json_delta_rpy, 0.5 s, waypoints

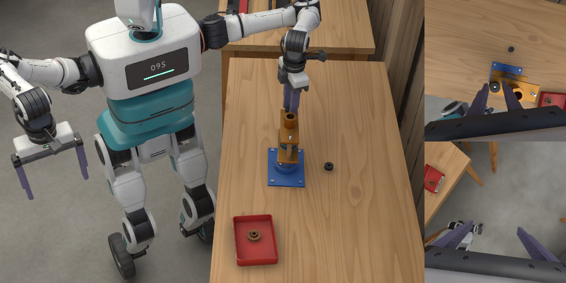R 472 -407 1193, 0 0 -100, 0 -100 0, 128. L 359 348 1031, 0 0 -100, 98 -18 0, 38. Camera 1532 -491 2301, -64 31 -70, 45 89 -2

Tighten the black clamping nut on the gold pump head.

{"right": {"position": {"x": 0.0, "y": 0.1, "z": 0.1}, "rotation": {"roll": 0.0, "pitch": 0.0, "yaw": -0.8}}, "left": {"position": {"x": -0.6, "y": 0.5, "z": 0.2}, "rotation": {"roll": 0.0, "pitch": 0.0, "yaw": 39.1}}}
